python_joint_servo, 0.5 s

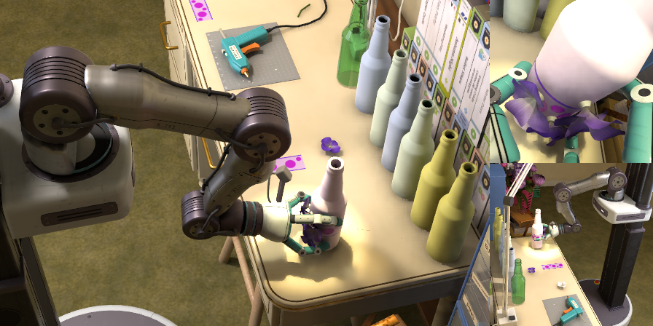R joints 8 101 112 -109 90, 465 -58 72, 96 -14 -24, -15 -99 0, 70, tips 0 -49 122, 33 19 123, -33 19 122. Torso joints 728. Camera 111 -858 1216, 16 64 -75, 97 -24 1
arm.servo_j([0.145, 1.760, 1.959, -1.908, 1.573])
arm.gripper.move(0.070)
arm.move_thumb(0.000, -0.049, 0.122)
arm.move_index(0.033, 0.019, 0.123)
arm.move_middle(-0.033, 0.019, 0.122)
torso.move(0.728)

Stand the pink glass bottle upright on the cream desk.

arm.servo_j([0.144, 1.774, 1.940, -1.902, 1.574])
arm.gripper.move(0.053)
arm.move_thumb(0.001, -0.036, 0.123)
arm.move_index(0.022, 0.003, 0.119)
arm.move_middle(-0.029, 0.008, 0.121)
